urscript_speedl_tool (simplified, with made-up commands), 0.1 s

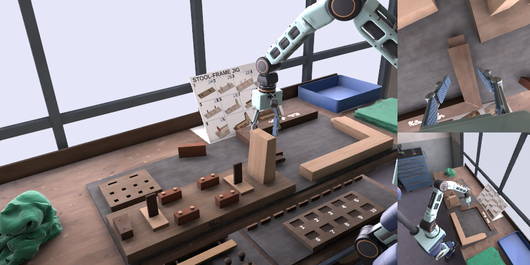R 212 632 1272, -2 100 6, -92 0 -40, 82. Base. Camera 731, -3 43 90, 100 7 0

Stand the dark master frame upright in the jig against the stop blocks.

speedl(in_tool([-0.006, 0.005, -0.001, 0.01, -1.09, 0.00]), a=5)
rq_move(104)
set_base([0.000, 0.000, 0.00])
